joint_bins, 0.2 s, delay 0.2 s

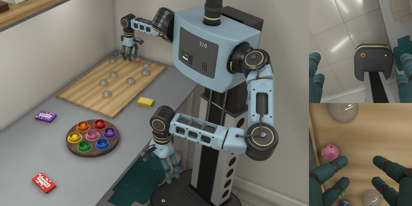R joints -50 24 80 77 53 -90 -97, -50 -670 65, -1 0 -100, 93 38 0, 36, tips 18 -26 131, 19 26 131, -19 26 131, -19 -26 131. L joints 56 45 -72 113 -114 93 -27, 413 151 134, 0 0 -100, 0 -100 0, 112, tips 19 66 131, 19 -66 131, -19 -66 131, -19 66 131. Torso joints 776. Base. Camera 990 789 1051, -52 -61 -59, -77 64 2

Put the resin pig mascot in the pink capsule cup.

129 127 126 135 126 127 133 81 128 128 128 128 128 128 128 128 128 128 128 128 128 126 128 120 129 126 122 255 128 128 128 128 128 128 128 128 128 128 128 128 128 108 120 128
